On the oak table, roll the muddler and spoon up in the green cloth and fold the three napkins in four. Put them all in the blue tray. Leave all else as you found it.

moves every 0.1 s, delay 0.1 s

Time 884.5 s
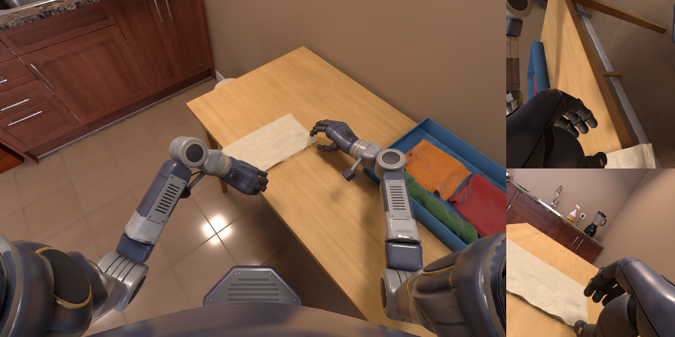C560 R554652364462581545456442568034t515523624i521571625m504571625r488572622l473574609e575629249 L498652327526583549420490559035t515478624i521428625m504428625r487428622l473426610e430629258 E500560

R501492487502502500500t500496500i500503500m500503500r500503500l500503500 L501491497491488496500t500503500i500497500m500497500r500497500l500497500
R500492487502502501500 L501491497491488496500
R499492487502502501500t500497500i500503500m500503500r500503500l500503500 L501492496492488495500t500503500i500497500m500497500r500497500l500497500
R498492487503501501500 L501492496492487494500
R498492486503502501500t500497500i500503500m500503500r500503500l500503500 L500492498492486495500t500503500i500497500m500497500r500497500l500497500
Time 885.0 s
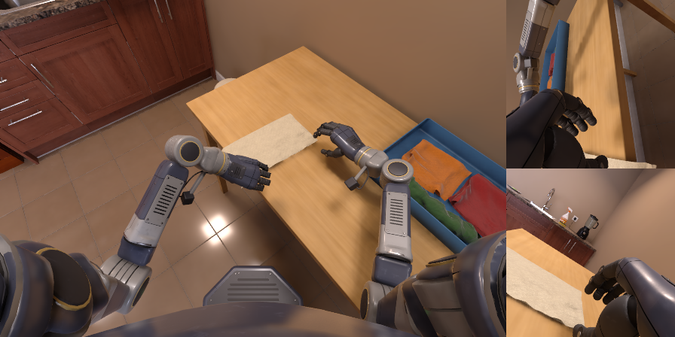C560 R555647358464579550460438568042t515518624i521575625m504576626r487576622l473578609e564631243 L499647324523589539408506540042t515482624i521424626m504424625r487424622l473422610e433630255 E500560

R497493486502502501500 L500493498493487495500
R497494486502502501500t500497500i500503500m500503500r500503500l500503500 L500493497494487494500t500503500i500497500m500497500r500497500l500498500
R496494486502502501500 L500494497494486493500
R496494486502502501500t500497500i500503500m500503500r500503500l500503500 L500494498494486493500t500503500i500497500m500497500r500497500l500497500
R496494487502502501500 L500494498494487493500
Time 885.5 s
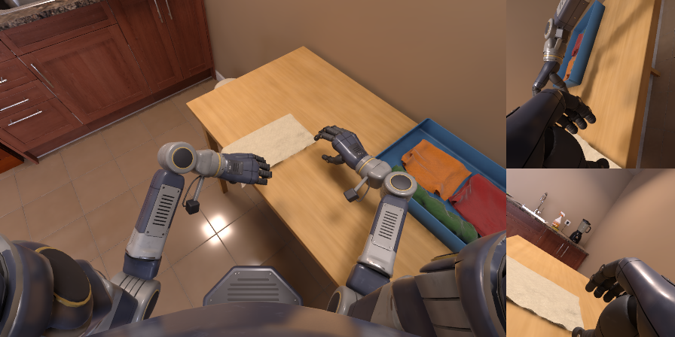C560 R554643350464575555464434566050t515514624i521580625m504580626r487580622l473582609e547632241 L499643323524592532403521512050t515485624i521421626m503420625r487420622l473418610e439632248 E500560

R495495487502502500500t500497500i500503500m500502500r500503500l500502500 L500495498495487492500t500503500i500497500m501497500r500497500l500497500
R495497487502502500500i500502500 L499497498496487492500
R495497487502502501500t500497500i500503500m500503500r500503500l500502500 L499497498496487492500t501503500i500497500m500498500r500497500l500498500
R496497487502502501500 L500497498497487492500
R496499488502502501500t500497500i500502500m500503500r500503500l500503500e476491502 L499498498498487492500t500503500i500498500m500497500r501497500l500498500
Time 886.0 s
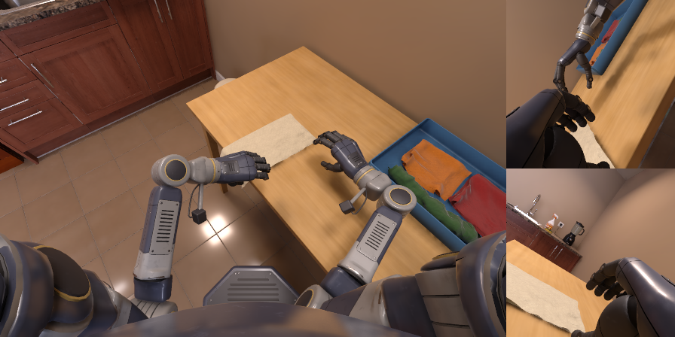C560 R551641344466572560468431565057t515511624i521583625m504583626r487583622l473585609e531629241 L499641323530591530408536485057t515489624i521417626m504417625r487417622l472414610e451632237 E500560

R495500488502502501500 L500500498499488492500t500502500m500498500
R495500489502502501500i500501500 L500500499499488492500
R497499493 L499500499500492495500
Le500499496
hold
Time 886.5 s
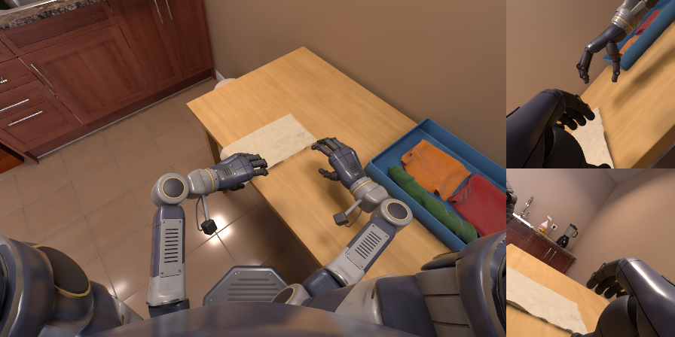C560 R549641339467570564471428563062t514508624i521585625m504585626r487586622l473588609e520625241 L499641323536587535419547465061t515491624i521415626m504415625r488414622l472412610e465627225 E500560

R498500498501500500500t501499500i500502500m500501500r500501500l500501500 L500500500500498498500t500502500i500498500m500498500r500499500l500498499e495500497
R496500492502502500500 L499500500500492494500e507494486
R495500489502502500500i500501500r500501500 L499500499501489493500e511491481
R497499493t500499500 Le501496488
L500499498500499499500e491501497
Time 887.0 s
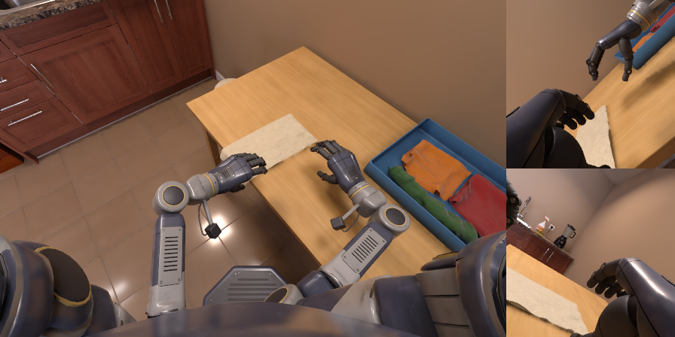C560 R548641336468568566472427562064t515508624i521587625m504586626r487587622l473589609e515622241 L499641323538584539427553457065t515493624i521413626m504413625r488413622l472411609e465626220 E500560

Rm500501500 L500500500t500501500r500499500e489502500
R498500496501501500500t500498500i500501500m500502500r500502500l500501500 L500501501501496497500i500499500m500499500r500498500l501501501e498498492
R495500490502502501500t500499500m500501500r500501500 L499500500502489493500r500499500l500500501
R493499486502503501500t500498500i500503500m500502500r500503500l500502499 L499499499503485490500t500502500i500498500m500498500r500498500l500499500e507487475
R493499485503503500500t500499500i500501500m500501500r500501500l499501500 L499500500505485490500t500501500i500499500m500499500r500499500e499488475
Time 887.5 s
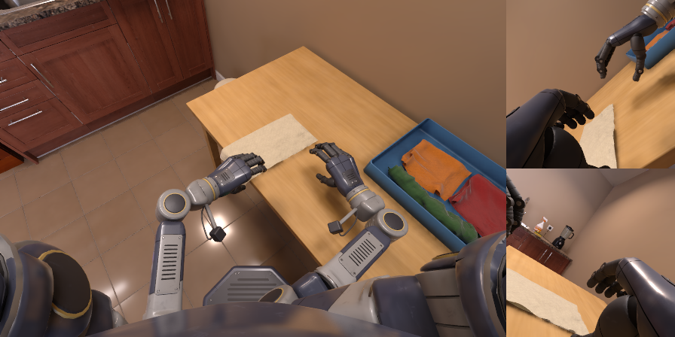C560 R547641334469567567474426562066t515506624i521587625m504587625r487588622l473589609e512620240 L499641323539581543434558452066t515494624i521413626m504412625r488412622l473410609e465624215 E500560

R492500487503502500500t500497500i500503500m500503500r500503500l499504499 L499501500505486491500t500503500i500497500m500497500r500497500l500497499e498489479
R492501488502502501500t500499500i499500500m500501500r501500500l499503499 L499501501505486492500t500501500i500499500m500499500r500499500l500499500e497490481
R493500489502502501500t500497500i500503500m500503500r500503500l500504499 L499501502506487493500t500503500i500497500m500497500r500497500l500497499
R494500490502502500500i500502500 L499501501505488494500
R497500493501502500500 L500500500503491496500e501494492
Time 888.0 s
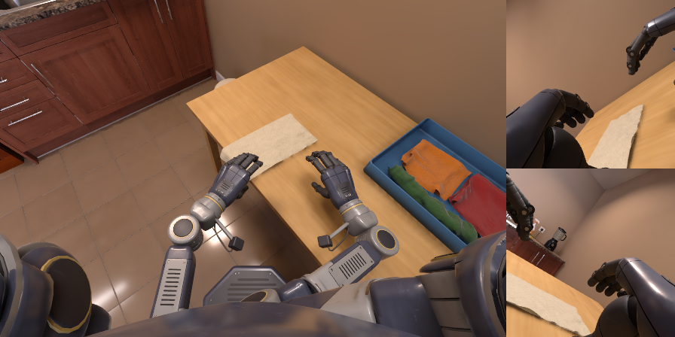C560 R543641328472563572477423559071t515504624i521590625m504590625r488590622l473591609e503613239 L498641325538569561460572444071t515496624i521410626m504410625r488409622l472408608e464618205 E500560

L500500499502496498500e490500497
Le485504500
R499500499t500498500i500502500m501502500r500501500l500501500 L500500500t500502500i500498500m500499500r500499500l500499499e487504501
R498499497501500500500 L501500500502498499500e500499499
R497499494501501500500t500497500i500502500m500503500r500502500l500502499 L500500500503494497500t500503500i500498500m500498500r500498500l500498499e513494497
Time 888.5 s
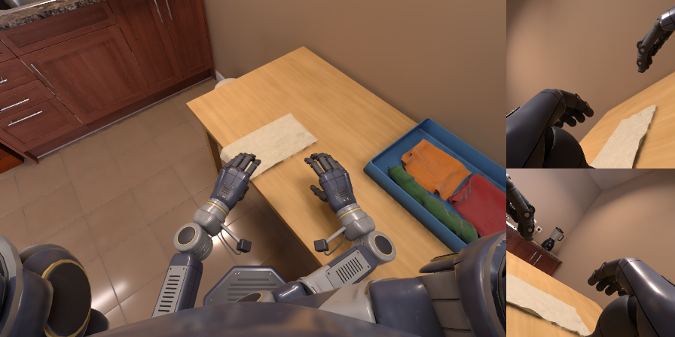C560 R542641326473563573478422559075t515502624i521592625m504592625r487593622l472594607e501612239 L498641326536566567468576443075t515498624i521408626m504408625r488408622l472407608e460618203 E500560

R498500494501501500500 L500499500503494497500m500498500
R499500496t500499500i500501500m500501500 L500499500502497499500e508497499
L500500500501499500500
hold
hold
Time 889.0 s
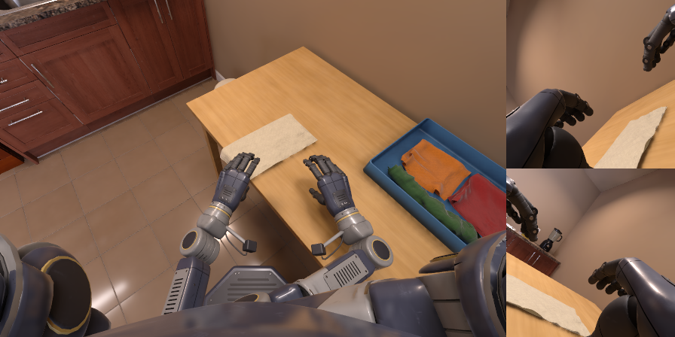C560 R541641324474562574479421558080t515499624i521594625m504594625r487594622l473593608e499610238 L498641326533562572474579444080t515501624i522406626m504406625r488406622l473407608e465616202 E500560

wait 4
R500500500
hold
hold
hold
Le493502500
Le489503500
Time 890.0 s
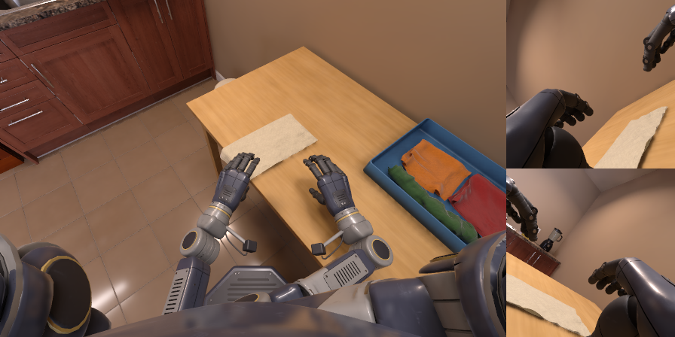C560 R541641324474562574479421558080t515499624i521594625m504594625r487594622l473593608e499610238 L498641326533562572474579444080t515501624i522406626m504406625r488406622l473407608e465615202 E500560

hold
hold
hold
B500501498
B501506493
B502514486
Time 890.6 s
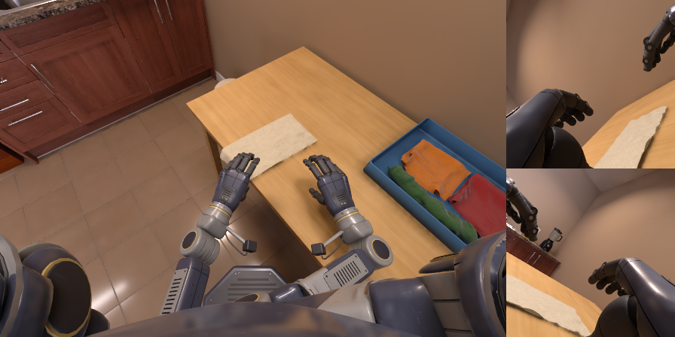C560 R541641324474562574479421558080t515499624i521594625m504594625r487594622l473593608e499610238 L498641326533562572474579444080t515501624i522406626m504406625r488406622l473407608e462616202 E500560

B503523478
B505530470
B506536463
B507542456
B508548450
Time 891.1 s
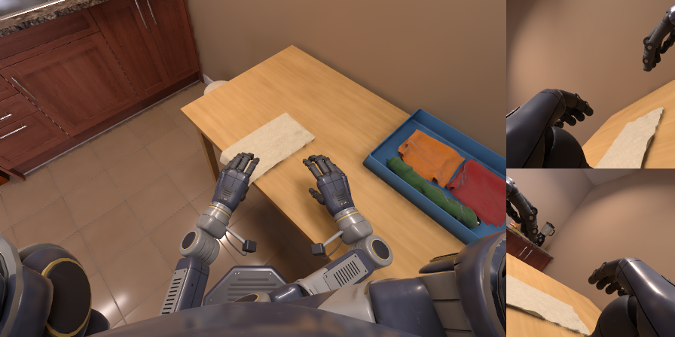C560 R540641324474562574479421558080t515499624i521594625m504594625r487594622l473593608e499610239 L498641326533562572474579444080t515501624i522406626m504406625r488406622l473407608e462616202 E500560

B510553445
B511557441
B511561437
B512563434
B513565432
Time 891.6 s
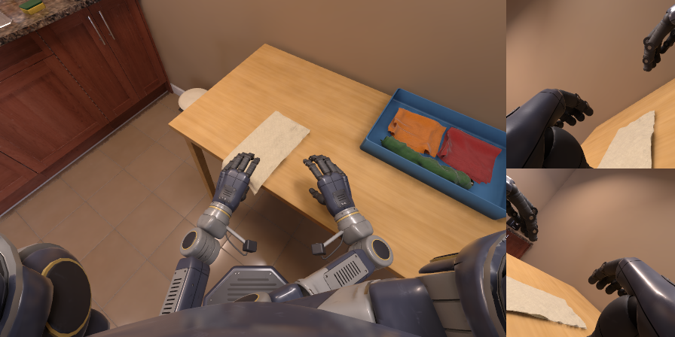C560 R541641324474562574479421558080t515499624i521594625m504594625r487594622l473593608e499610239 L498641326533562572474579444080t515501624i522406626m504406625r488406622l473407608e462616202 E500560

B513566432
B513566432
B513565432
B512564434
B511561437
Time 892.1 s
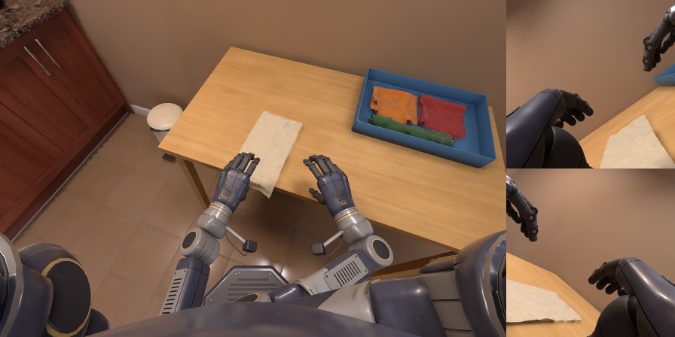C560 R541641324474562574479421558080t515499624i521594625m504594625r487594622l473593608e500610239 L498641327533562572474579444080t515501624i522406626m504406625r488406622l473407608e463616202 E500560

B510557440
B510553444
B509549450
L502500500 B507543456
B506536462
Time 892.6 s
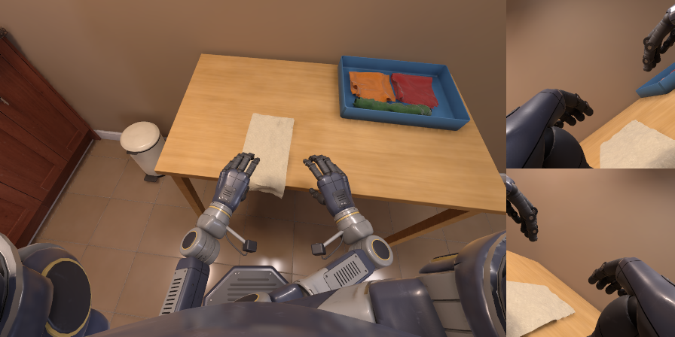C560 R541641324474562574479421558080t515499624i521594625m504594625r487594622l473593608e500610239 L498641326533562572474579444080t515501624i522406626m504406625r488406622l473407608e463616202 E500560

B505530469
B503523477
B502515484
B501507492
hold
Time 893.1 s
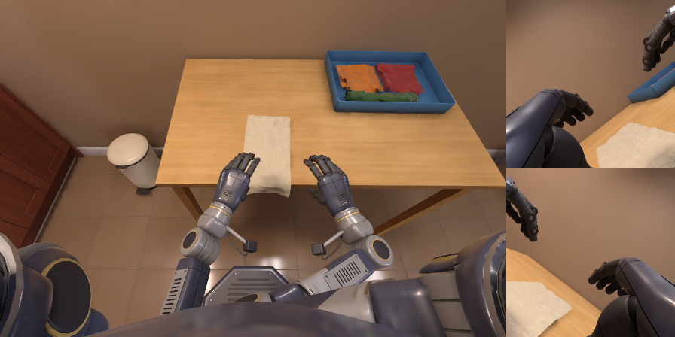C560 R541641324474562574479422558080t515499624i521594625m504594625r487594622l473593608e500610238 L499641326533562572474579444080t515501624i522406626m504406625r488406622l473407608e463616202 E500560

hold
hold
hold
hold
hold
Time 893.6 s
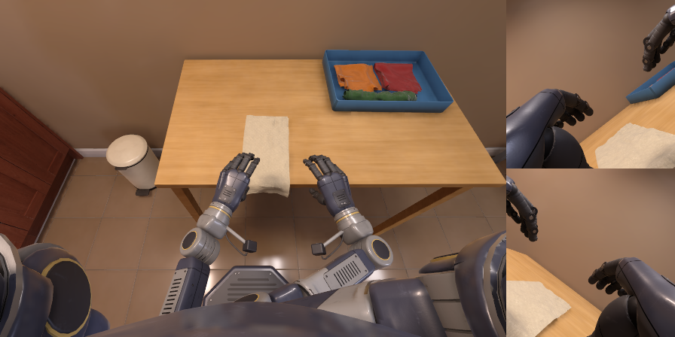C560 R541641324474562574479421558080t515499624i521594625m504594625r487594622l473593608e499610238 L498641326533562572474579444080t515501624i522406626m504406625r488406622l473407608e462616202 E500560

Le494502500
Le488503501
Rt500499500i500501500m500501500r500501500l499503499 L500500499t500501500i499499500m500499500r500499500l499496499e488503501
R498502495501500500500 L499503494501499500500e500497496
R496505490502500501500i500502500r500502500l499503499 L497505489502498499500t500501500i500498500m500498500r500498500e514490490
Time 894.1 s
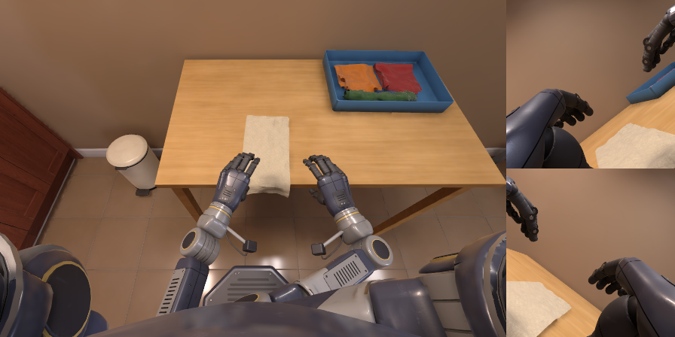C560 R541641324474562574479421558080t515499624i521594625m504595625r487594622l473594608e499610238 L498641326533562572474579444080t515501624i521406626m504406625r488406622l473406608e458617202 E500560

R494507486503499501500i500501500m500501500l500502499 L497507483503498498500
R493508485504499501500 L497509481504498498500
R495506490 L498506487e506491493
R498503496501500501500 Le487501497
Le480506499
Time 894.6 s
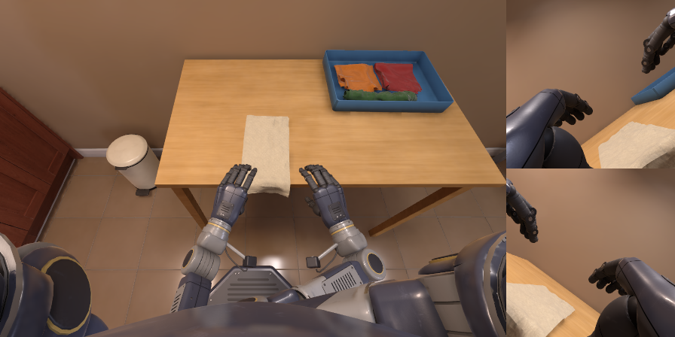C560 R538644319472558577480418554083t515498624i521596625m504596626r487596622l473595607e497608237 L496644319532557576478582447083t515502624i521404626m504404625r488404622l472404606e466611197 E500560

Rt500499500i500501500m500501500r500501500 Lt500501500i500499500r500499500l500499500e481506500
R497503495501500500500 L499504494501499500500e491500497
R493509488503499501500 L498510486503497499500e506492493
R491513485504499502500 L497513482504497498500
R492515487504500502500 L497514484504498498500
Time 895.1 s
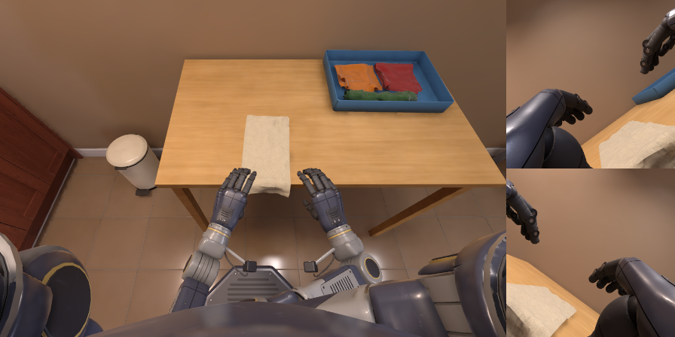C560 R536646316471555578480417552084t515497624i521597625m504597626r487597622l473595607e498608237 L496647316531555577480583448085t515503624i521403626m504404625r488403622l472403606e461611195 E500560

R491517490504500501500 L497516489504498499500
R490519493503499501500 L498519493504499499500
R490522494503499502500 L499523494503500499500
R490525495503500501500 L499526495503500499500
R490526495503500501500 L498525495503499499500e499511513
